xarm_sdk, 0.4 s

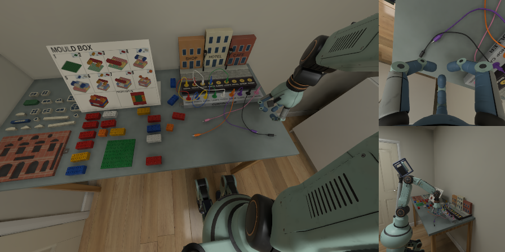R 324 -175 114, 0 0 -100, 100 -9 0, 23, tips 0 -20 132, 17 10 133, -17 10 132. Base. Camera 51 202 552, 49 -6 -87, -12 -99 0
arm.set_servo_cartesian([323.8, -175.3, 114.0, 179.9, -0.3, 84.6])
arm.set_gripper_position(137)
arm.move_thumb(0.0, -19.6, 132.4)
arm.move_index(16.9, 9.7, 132.6)
arm.move_middle(-16.7, 9.6, 132.5)
base.move(0.0, 0.0, 0.0)

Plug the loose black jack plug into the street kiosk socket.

arm.set_servo_cartesian([270.1, -207.8, 64.4, 180.4, -0.2, 82.3])
arm.set_gripper_position(141)
arm.move_index(17.2, 9.7, 132.8)
arm.move_middle(-17.0, 9.7, 132.6)
base.move(0.0, 0.1, 0.0)
